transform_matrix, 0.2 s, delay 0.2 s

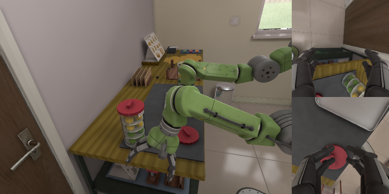R 554 65 107, 1 -4 -100, -62 -78 2, 29, tips 19 -22 146, 18 23 146, -18 23 147, -18 -22 147. L 502 473 174, 30 30 -91, 85 35 39, 125, tips 19 71 147, 18 -71 147, -18 -70 147, -18 70 147. Base. Camera 273 744 632, 55 -67 -50, -80 -59 -8
right matrix: 0.784 -0.620 0.014 0.554 -0.619 -0.784 -0.042 0.065 0.037 0.025 -0.999 0.107; gripper: 0.029; thumb: 0.019 -0.022 0.146; index: 0.018 0.023 0.146; middle: -0.018 0.023 0.147; ring: -0.018 -0.022 0.147
left matrix: -0.433 0.851 0.298 0.502 0.889 0.347 0.300 0.473 0.152 0.394 -0.906 0.174; gripper: 0.125; thumb: 0.019 0.071 0.147; index: 0.018 -0.071 0.147; middle: -0.018 -0.070 0.147; ring: -0.018 0.070 0.147
base: 0.000 0.000 0.000

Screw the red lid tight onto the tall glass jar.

right matrix: 0.883 -0.469 0.002 0.525 -0.469 -0.883 -0.004 0.124 0.004 0.003 -1.000 0.082; gripper: 0.030; index: 0.018 0.024 0.146; ring: -0.018 -0.022 0.146
left matrix: -0.433 0.851 0.299 0.502 0.889 0.347 0.299 0.472 0.151 0.395 -0.906 0.174; thumb: 0.019 0.070 0.147; ring: -0.018 0.071 0.147
